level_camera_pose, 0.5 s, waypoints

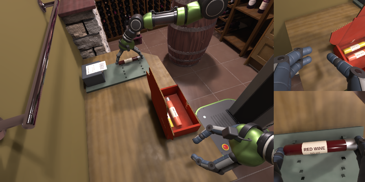R -115 554 692, -3 100 8, 96 0 28, 126, tips 0 -83 141, 12 80 143, -12 80 143. L 124 418 105, -70 71 10, 21 6 98, 32, tips 0 25 146, 12 -24 147, -12 -24 146. Base. Camera 1410, -10 78 61, 99 12 0
R471638423497600508596500528126t500500500i500500500m500500500 L531605276430571510521506598032t500500500i500500500m500500500 B500500500

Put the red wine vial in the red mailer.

R483626413496600507587500549126t500511505i500491504m500491504 L531605276430571510521506598031
